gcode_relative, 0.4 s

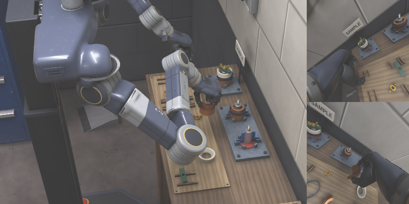R 441 -38 145, 1 6 -100, 100 -3 0, 24, tips 15 19 124, 16 72 125, 6 45 63, -10 41 57, -22 42 51. L 409 264 122, 1 0 -100, -99 -11 -1, 36, tips 15 -12 124, 15 -82 126, 6 -44 74, -10 -41 66, -21 -39 60. Base. Camera 112 -1357 1299, 8 76 -64, 99 -14 -5

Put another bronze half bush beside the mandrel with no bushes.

T1 G91 G1 X57.7 Y-47.6 Z10.3 A-1.0 B0.1 C0.8 S8.9
T1 M100 (ring) -0.9 1.1 -1.0
